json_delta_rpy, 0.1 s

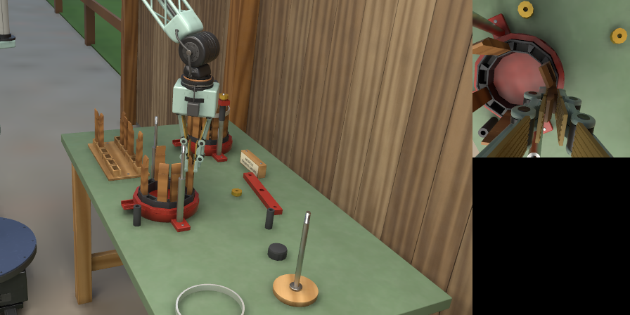R 955 247 156, -2 2 -100, 80 59 0, 13. Base. Camera 1955 -819 832, -57 72 -40, 76 65 9

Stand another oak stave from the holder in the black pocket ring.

{"arm": {"position": {"x": -1.1, "y": 1.0, "z": -2.7}, "rotation": {"roll": -0.3, "pitch": -0.3, "yaw": 0.0}, "grip": 0.00}}
